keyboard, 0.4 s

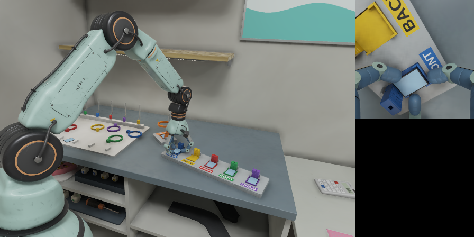R 12 468 838, -2 100 -6, -99 -1 15, 39, tips 0 -28 133, 23 14 132, -24 14 133. Base. Camera 487, 1 35 94, 100 -4 0

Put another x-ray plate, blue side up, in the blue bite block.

> r5 x1
